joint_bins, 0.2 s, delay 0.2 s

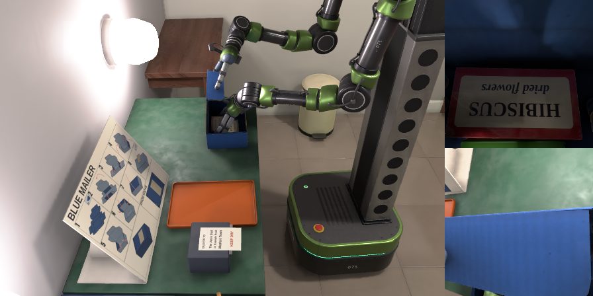R joints -4 3 106 62 -75 85, 578 -42 188, 50 38 -78, 9 -92 -39, 126, tips 0 -79 144, 12 76 146, -12 74 146. L joints -21 4 83 39 -51 75, 576 1 19, 59 -3 -81, -12 -99 -4, 126, tips 0 75 145, 12 -74 147, -12 -75 147. Torso joints 651. Base. Camera 591 1269 953, -1 -77 -64, -100 6 -5

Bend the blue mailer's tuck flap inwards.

140 124 144 128 130 141 253 128 128 128 128 127 128 128 128 128 127 121 165 115 104 151 255 128 128 128 128 128 128 128 128 128 128 128 128 128
